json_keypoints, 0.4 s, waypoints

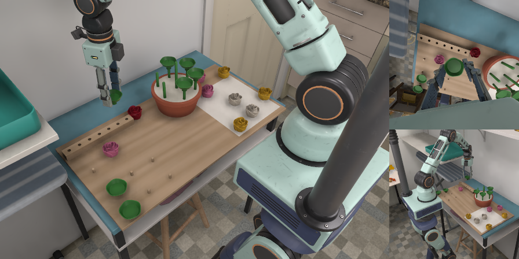R 546 195 970, 0 0 -100, 55 -83 0, 52. Base. Camera -146 531 1586, 50 -49 -72, -67 -74 3
{"arm": {"points": [545.6, 195.3, 1089.9, 525.8, 225.0, 969.8, 565.6, 165.3, 969.9]}, "base": [0.0, 0.0, 0.000]}

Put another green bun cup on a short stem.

{"arm": {"points": [595.7, 47.0, 1138.9, 568.7, 65.1, 1018.7, 622.5, 27.1, 1019.0]}, "base": [0.0, -0.1, 0.000]}
